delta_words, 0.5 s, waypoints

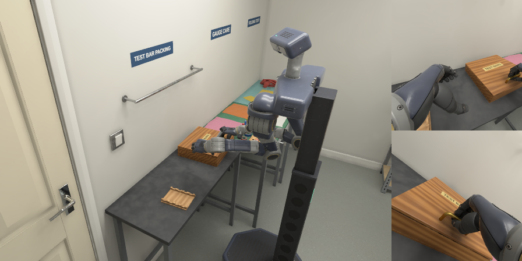R 179 928 1552, -36 91 18, -82 -41 41, 0, tips 14 41 123, 20 50 124, 4 48 123, -12 48 121, -29 54 110. L 60 809 1259, 19 81 55, 85 14 -50, 80, tips 15 0 124, 21 -94 125, 3 -94 125, -13 -94 122, -27 -95 107. Base. Camera 1831, 1 48 88, 100 -1 0

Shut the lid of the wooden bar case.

R right 1 down 4 near 1 tipleft 1t503517493i500492497m500499499r501499500l502495498 L right 0 close 1t500500500i500500499m500500500r500500500l500499500 B500500500
